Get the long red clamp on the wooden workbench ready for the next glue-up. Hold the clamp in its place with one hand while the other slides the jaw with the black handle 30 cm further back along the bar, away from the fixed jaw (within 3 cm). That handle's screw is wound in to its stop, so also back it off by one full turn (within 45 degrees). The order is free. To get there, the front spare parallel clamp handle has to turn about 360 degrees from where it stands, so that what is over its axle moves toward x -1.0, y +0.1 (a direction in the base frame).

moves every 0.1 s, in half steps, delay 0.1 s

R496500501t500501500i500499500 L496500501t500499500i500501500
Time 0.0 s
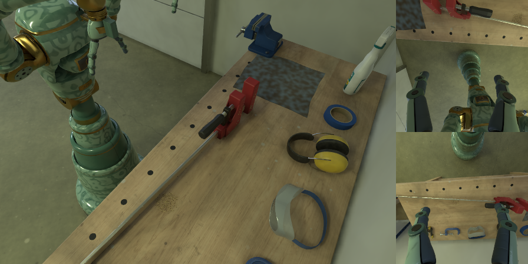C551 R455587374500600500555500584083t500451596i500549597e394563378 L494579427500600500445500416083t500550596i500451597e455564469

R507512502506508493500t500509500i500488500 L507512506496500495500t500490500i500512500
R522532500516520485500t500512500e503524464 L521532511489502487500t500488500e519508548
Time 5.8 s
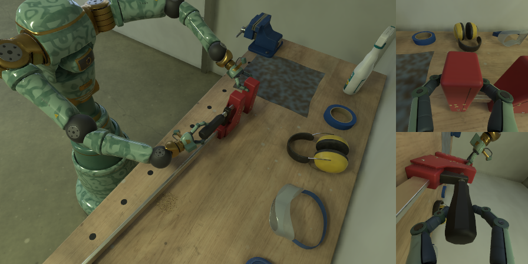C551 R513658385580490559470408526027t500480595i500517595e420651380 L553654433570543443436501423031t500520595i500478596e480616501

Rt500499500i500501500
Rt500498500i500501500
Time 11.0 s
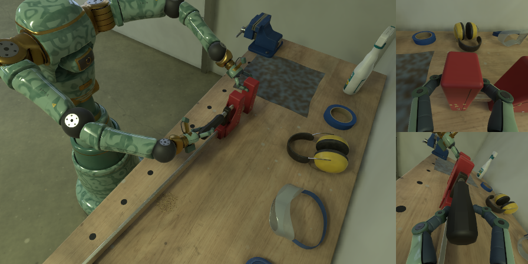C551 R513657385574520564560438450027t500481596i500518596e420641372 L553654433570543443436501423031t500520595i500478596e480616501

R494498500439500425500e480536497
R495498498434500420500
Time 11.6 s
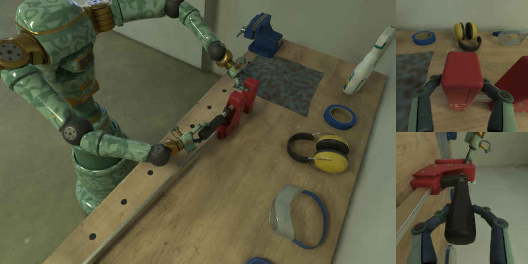C551 R513658385581495558484402514027t500479596i500517596e417652377 L553654433570543443436501423031t500520595i500478596e480616501

R496494500459500450500t500527487i500467478
R496492500476500471500t500510498i500486496
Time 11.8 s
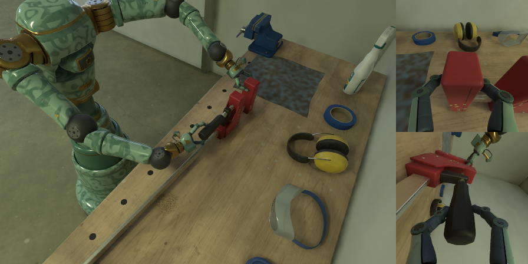C551 R513658385580489559466410528027t500479596i500517596e419651380 L553654433570543443436501423031t500520595i500478596e480616501

R496492500491500488500t500499500i500501500
Rt500498500i500502500
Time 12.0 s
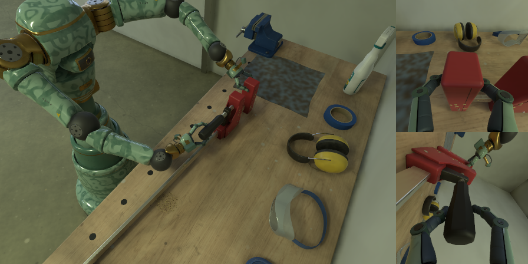C551 R513658385579488560462413532029t500477596i500517596e420651380 L553654433570543443436501423031t500520595i500478596e480616501

Ri500502500
Li500542470
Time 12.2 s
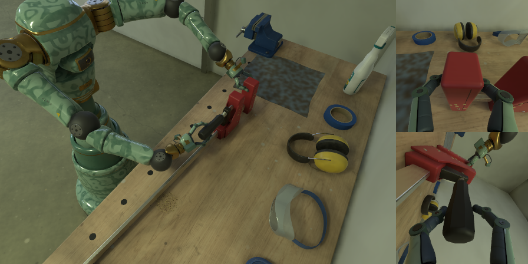C551 R513658385579488560462413532033t500475596i500519596e420650380 L552654433570543443436501423031t500520595i500478596e480616501

Rt500502500
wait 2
Rt500503499
hold
R492494501
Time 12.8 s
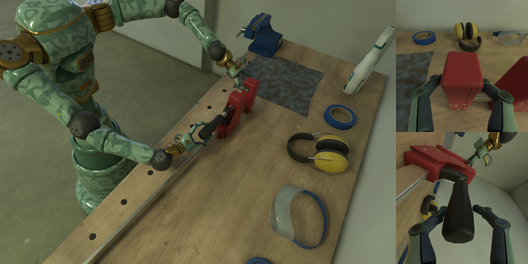C551 R513658385579488560462413532033t500476596i500519596e420650380 L553654433570543443436501423031t500520595i500478596e480616501

hold
Rt500504500
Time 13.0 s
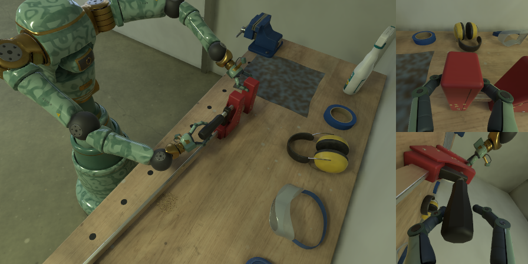C551 R513658385579488560462413532034t500475596i500519596e420651380 L553654433570543443436501423031t500520595i500478596e480616501

Rt500505500
hold
R494496502503500503500t500501500i500506501
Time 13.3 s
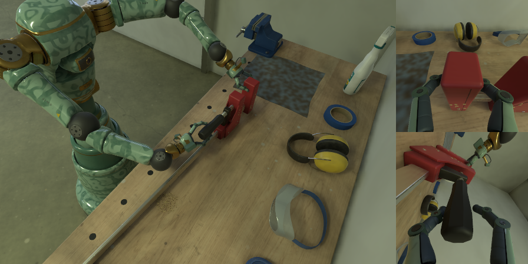C551 R513658385579488560462413532033t500475596i500519596e419651380 L553654433570543443436501423031t500520595i500478596e480616501

R494496502519500521500t500499500i500507501
R494496500536500542500t500499500e488498479
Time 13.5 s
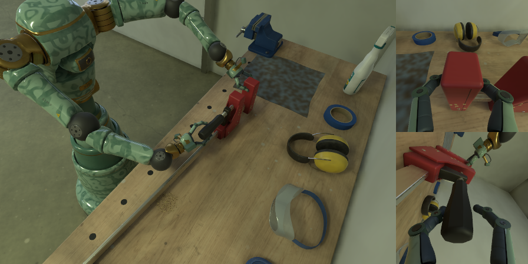C551 R513657385580489559468409526038t500474596i500523597e419652379 L553654433570543443436501423031t500520595i500478596e480616501

R496498500549500560500t500499500i500504500
R497498499558500572500t500499500
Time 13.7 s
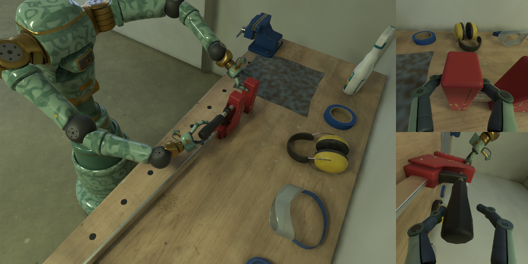C551 R513658385581496558489401509041t500474596i500525597e417651376 L553654433570543443436501423031t500520595i500478596e480616501

R497498499562500577500
R496496500565500578500
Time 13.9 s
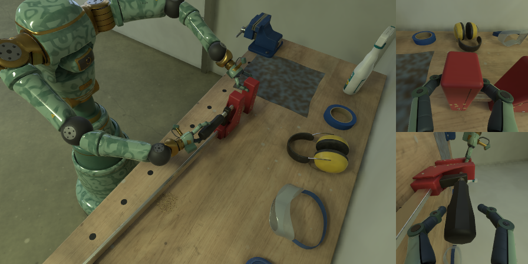C551 R513658385581506558517402486043t500473596i500526597e416649373 L553654433570543443436501423031t500520595i500478596e480616501

R496496500565500578500
R496496500564500576500t500501500i500499500
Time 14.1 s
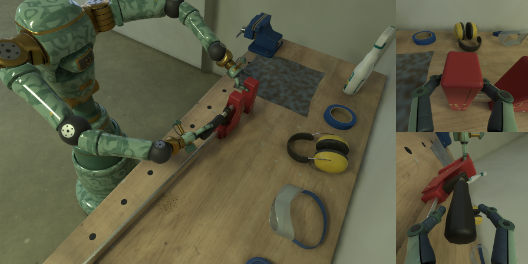C551 R513658385578515561544418464043t500473596i500527597e418645372 L553654433570543443436501423031t500520595i500478596e480616501

R496496500556500566500t500510499i500486498 Li500542469
R496496500544500552500t500505500i500495500
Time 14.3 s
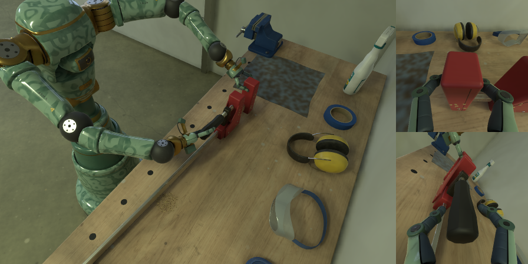C551 R513658384573521565562441449039t500475596i500524597e421641373 L553654433570543443436501423031t500520595i500478596e480616501

R496496500524500529500t500505500i500495500
R494496500508500510500t500505499i500492498
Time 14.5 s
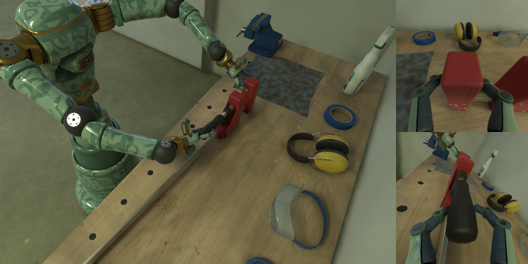C551 R513658384570523567569455443033t500478596i500521597e423638375 L553654433570543443436501423031t500520595i500478596e480616501

R493496503t500520493i500472488
Rt500531483i500460471
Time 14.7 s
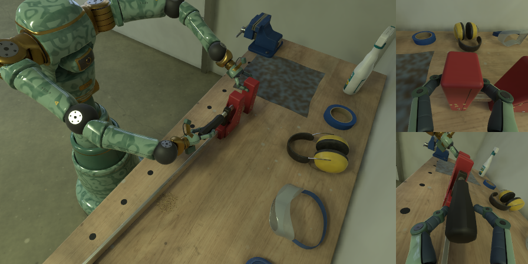C551 R513658384570523567569456443029t500479596i500519596e423638375 L553654433570543443436501423031t500520595i500478596e480616501

Rt500531482i500460470
R494498500497502497500t500524490i500467481
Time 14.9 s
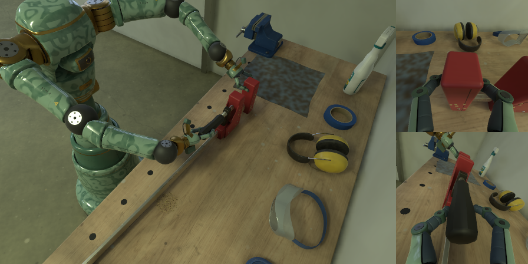C551 R513658385570523567569456443027t500481595i500519596e423638375 L553654433570543443436501423031t500520595i500478596e480616501

R494498500483502479500t500515495i500476490e489508487
R492498501466500457500t500517495i500474489
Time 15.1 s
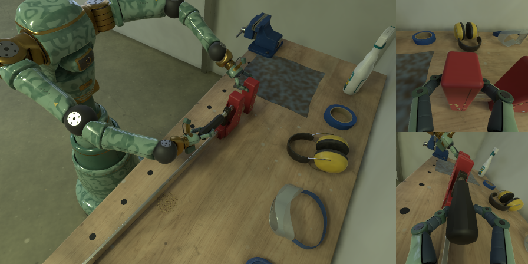C551 R513658385572522566566448445028t500480595i500519596e421639373 L553654433570543443436501423031t500520595i500478596e480616501

R492500501451500440500t500516495i500476490
R494500500439500427500t500516495
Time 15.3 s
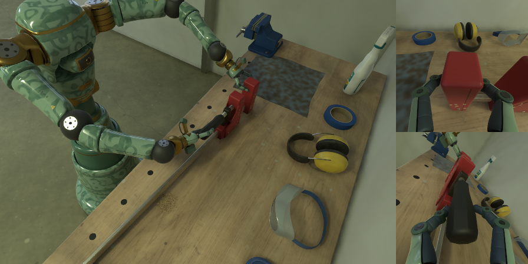C551 R513658385576517562552426457028t500480596i500519596e418643371 L553654433570543443436501423031t500520595i500478596e480616501

R494498500435500422500
R494498500435500422500t500518493i500474488
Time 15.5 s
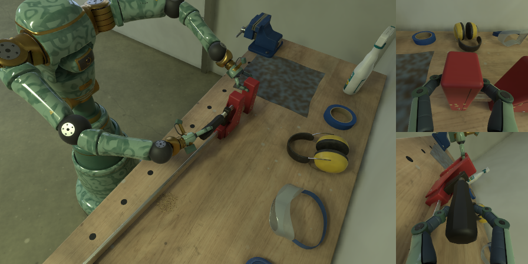C551 R513658384580509559528407477028t500479596i500519596e416648372 L553654433570543443436501423031t500520595i500478596e480616501

R496498500435500422500t500516494i500477490e508520527
R496498500438500423500t500517494
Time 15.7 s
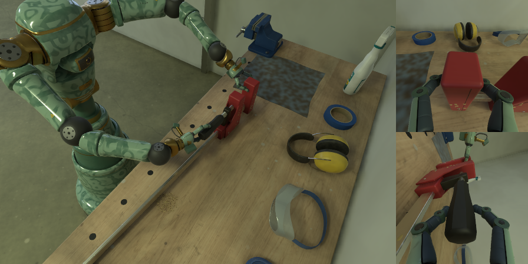C551 R513658384581500558499400501028t500479596i500518596e416651375 L553654433570543443436501423031t500520595i500478596e480616501

R496498500446500433500i500478491
R493498498455500447500t500520493i500476489
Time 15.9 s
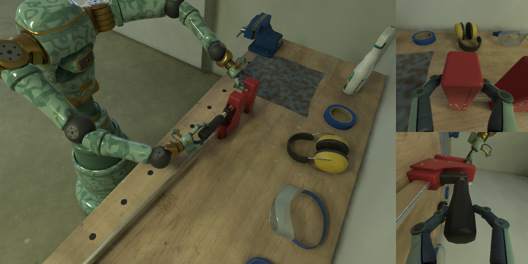C551 R513658384580491559474406521029t500479596i500518596e419651378 L553654433570543443436501423031t500520595i500478596e480616501

R484496487474502467500t500523491i500471486 L496494500
R472494472t500526488i500467481 L496490500
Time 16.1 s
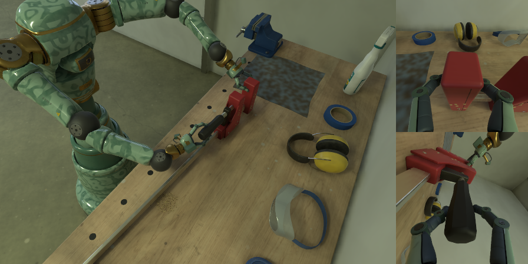C551 R512658384579487560462413531028t500479596i500518596e420650380 L553654433570543443436501423031t500521596i500479596e480615501

R456494453500506496500t500529485i500464476 L496484501
R444494438503508497500t500532482i500462472 L496480501
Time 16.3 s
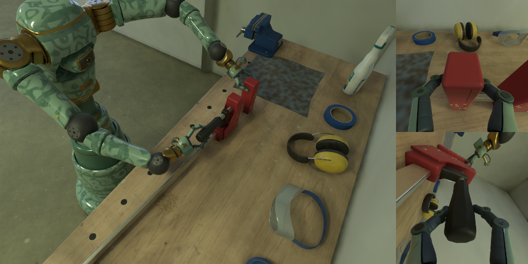C551 R509658379580486558461413532028t500479596i500518596e415654377 L553653433570543443436501423031t500522596i500479596e480615501

R437494432504508499500t500534479i500460467e446518457 L496480500t500469484i500540470
R434494429504508499500 L494480500
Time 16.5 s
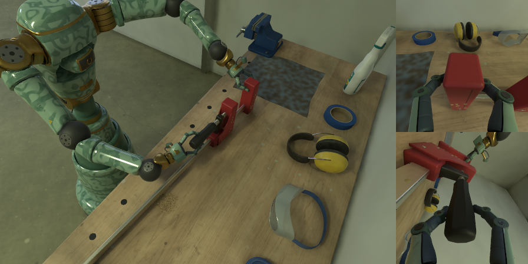C551 R503658372581484556462413532027t500479596i500517596e409657372 L553653433570543443436501423031t500522596i500480596e480614501

R432494430503508497500
R432494430503508497500 L494482502
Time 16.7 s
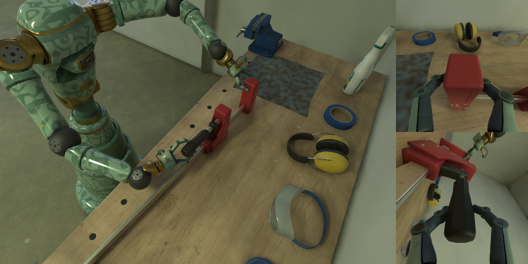C551 R497658365583483553462413532027t500479596i500517596e403658368 L553652433570543443436501423031t500522596i500480596e480614502

R434494429503508497500 L496480501
R436494429505508496500 Li500540471
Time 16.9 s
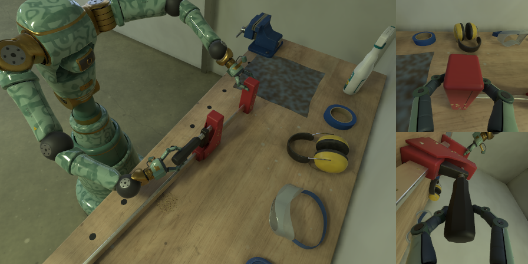C551 R491658357584481551462414532027t500479596i500517596e398659366 L553652433570543443436501423031t500522596i500480596e480613502

R436494430505506496500 L496482501
R436494430504506499500 L496482501
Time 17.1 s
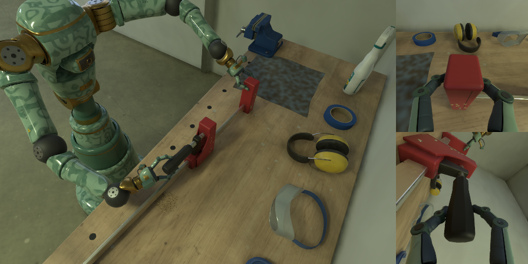C551 R485658350585479548461414532027t500479596i500517596e394660364 L553652433570543443436501423031t500522596i500480596e480613502

R434494429504508499500 L496480501
R434494429505508496500 L496480501
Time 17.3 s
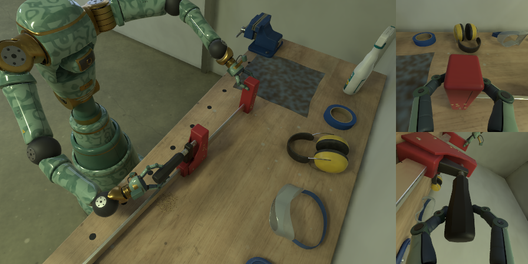C551 R478658342586479546462413532027t500479596i500517596e391659362 L553651433570543443436501423031t500522596i500480596e480613502

R437494432505508496500 L496480501t500469484i500539472
R440494435504508499500 L495476504
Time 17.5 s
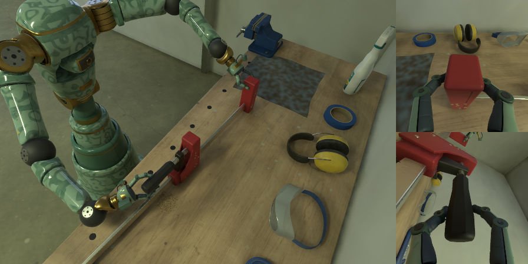C551 R472658335587476543461414532027t500479596i500517596e389658360 L553651433570543443436501423031t500522596i500480596e480612502

R449494447502506499500 L495476504
R461494461502504499500
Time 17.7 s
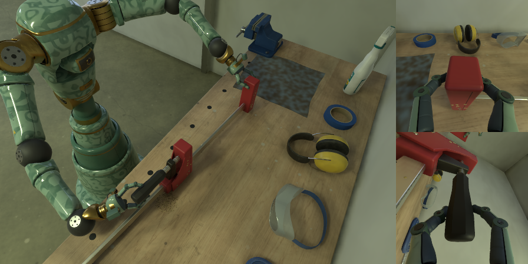C551 R467658329588476541462413532027t500479596i500517596e387657359 L552649433570543443436501423031t500523596i500481596e479612502

R477494479 L496486501
R486492492502502499500
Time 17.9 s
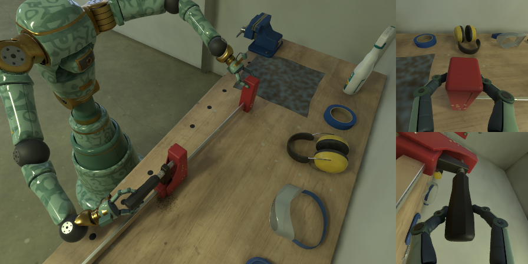C551 R465659327588476540462413532027t500479596i500517596e387656358 L552649433570543443436501423031t500523596i500481596e479611502

hold
Rt500534479i500461468 L496486501
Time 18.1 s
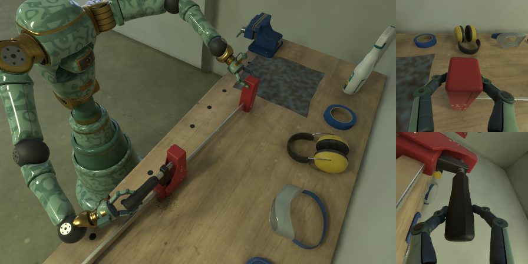C551 R465659326589475539462413532027t500479596i500517596e387656358 L552649433570543443436501423031t500523596i500481596e479611502

hold
hold
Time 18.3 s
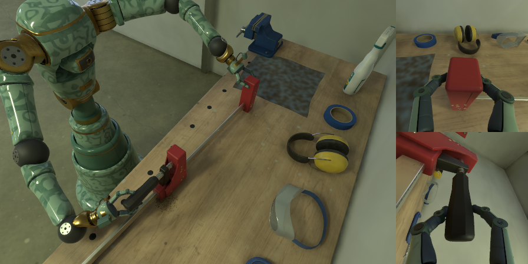C551 R465659326589475539462413532027t500479596i500517596e387656358 L552649433570543443436501423031t500523596i500481596e479611502

hold
hold
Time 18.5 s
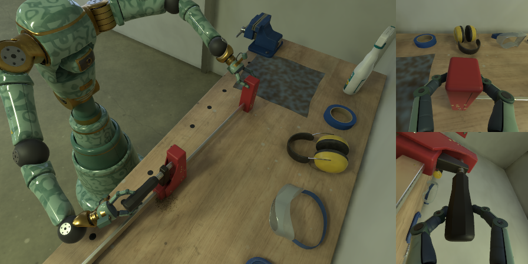C551 R465659326589475539462413532027t500479596i500517596e387656358 L552649433570543443436501423031t500523596i500481596e479611502

hold
Rt500531484i500464475 L496498501
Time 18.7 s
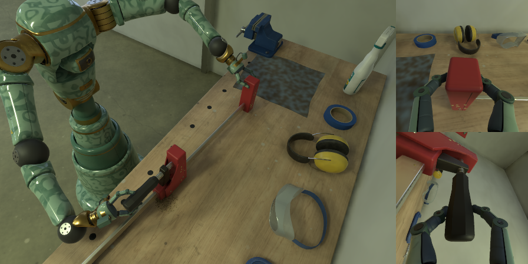C551 R465659326589475539462413532027t500479596i500517596e387656358 L552649433570543443436501423031t500523596i500481596e479611502

Rt500514496i500482493 L497508503
Rt500499500i500501500 L495514504499500498500
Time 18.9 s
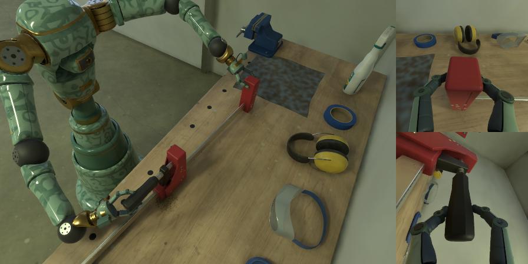C551 R465658327589475539462413532028t500478596i500517596e387656358 L553651433570543443436501423031t500523596i500480596e480613502

R493494498t500497500i500503500 L496516500t500475490i500532482
R493496498500500500500 L497510497t500491498i500513497
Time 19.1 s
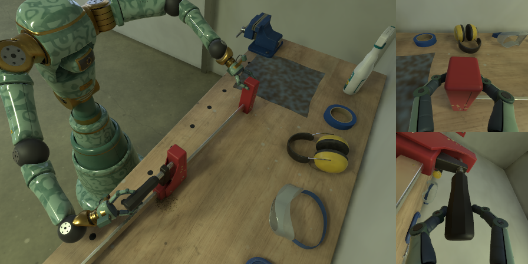C551 R465658326589475539461413532032t500475596i500518596e387656358 L553652433570542443436501423031t500522596i500480596e480615502

L497506497t500502500i500499500
Lt500504500i500498500
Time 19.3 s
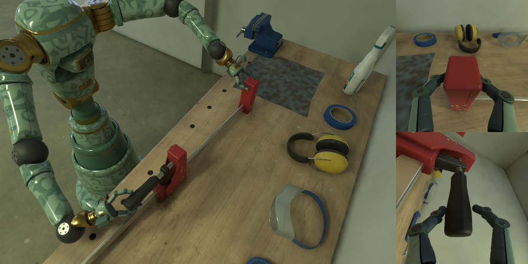C551 R464658326588475539461413532035t500474596i500519596e387656358 L553652433570542443436502423034t500523596i500478596e480615501

Rt500502500 Lt500504500
hold
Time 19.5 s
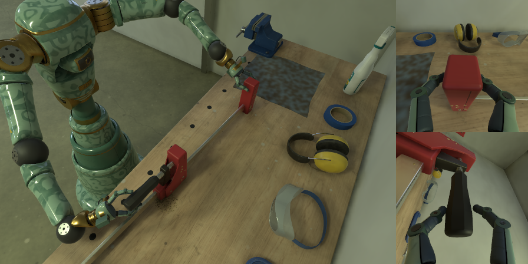C551 R465658326589475539461413532034t500474596i500520596e387656358 L553653433570542443436502423038t500525596i500476596e480615501

R494498500t500495500i500508500 L493496503t500505500i500494500
R476502494t500490500i500512501 L483490511t500509500i500487500
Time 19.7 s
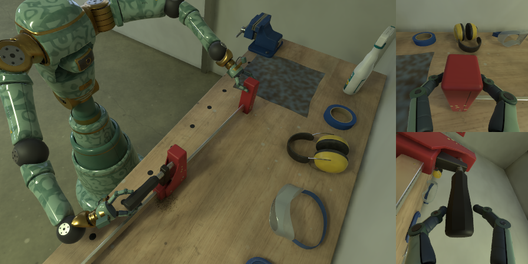C551 R464658326589475539462413532036t500474596i500521596e387656358 L552653433570542443436502423041t500527596i500475596e480615502

R456504485499500503500 L470482522i500487500
R434500479493500516500t500496500 L456470535i500492500
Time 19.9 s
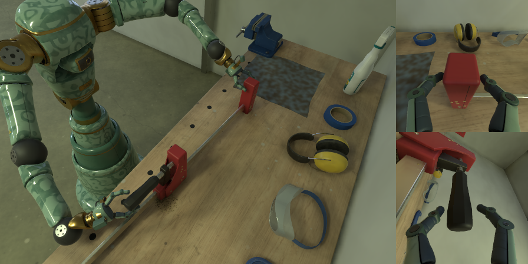C551 R460659324589476539462413532051t500467596i500529597e384656357 L550651435570542443436502423055t500533596i500467596e478615506

R416492477486500531500 L446458543i500498500
R407478481482500537500i500502500 L443452546
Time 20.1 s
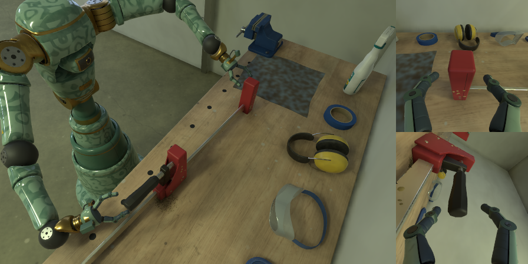C551 R451659321591488540472411536054t500466596i500531597e375655355 L544647440570542443436502423060t500535596i500464596e475614513

R411466488484500536500t500501500 L445452545
R426464492489500526500 L454458537e467488543
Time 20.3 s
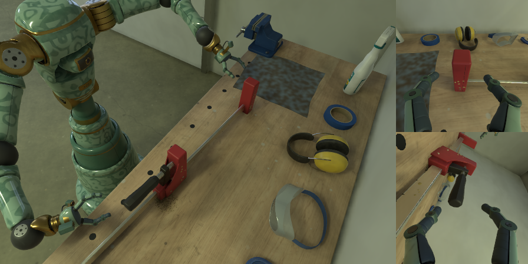C551 R442656320591503540485411542054t500467596i500532597e363652352 L538642445570542443436502423060t500535596i500464596e471613520

R440470496494500513500 L466468528
R466484496 L482482515
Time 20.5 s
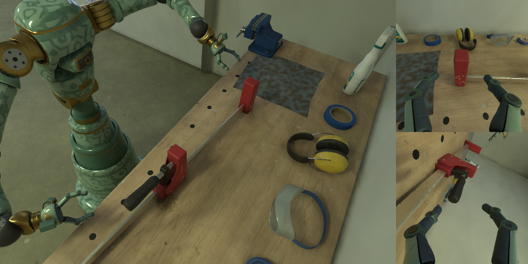C551 R435652319591510540490411544054t500467596i500532597e357648352 L534638448570542443436502423059t500535596i500464596e468612524

R489494500 L493494505
hold
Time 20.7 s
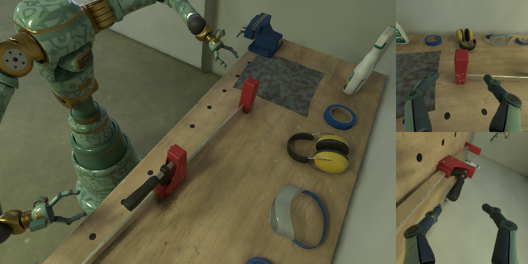C551 R434652319591510540490411544054t500467596i500532597e356647352 L534637448570542443436502423059t500535596i500464596e467612524

hold
hold
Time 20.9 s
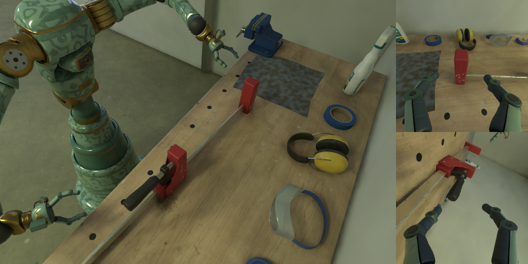C551 R434652319591510540490411544054t500467596i500532597e356647352 L534637448570542443436502423059t500535596i500464596e467612524

hold
R499500503 L499498503
L500498504
hold
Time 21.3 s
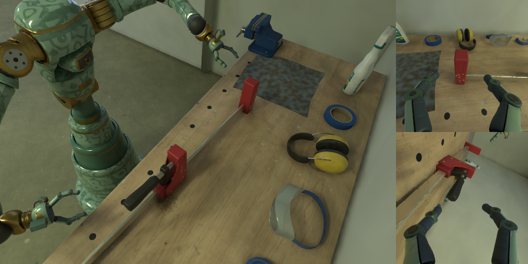C551 R434652319591510540490411544054t500467596i500532597e356648352 L534637448570542443436502423059t500535596i500464596e467612525

hold
hold
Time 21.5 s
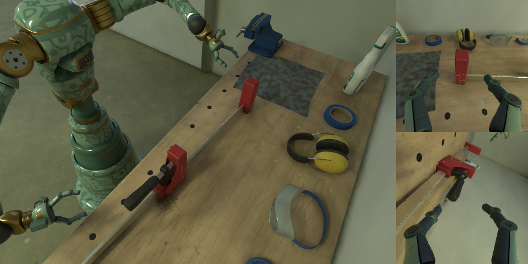C551 R434652319591510540490411544054t500467596i500532597e356648352 L534637449570542443436502423059t500535596i500464596e467612525

hold
hold
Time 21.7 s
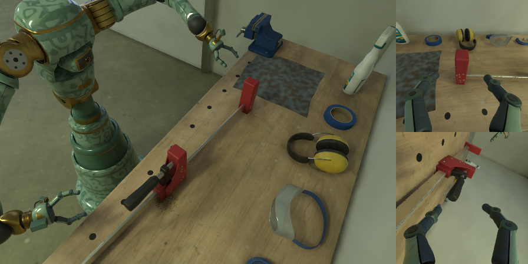C551 R434652319591510540490411544054t500467596i500532597e356648352 L534637449570542443436502423059t500535596i500464596e467612525

hold
hold
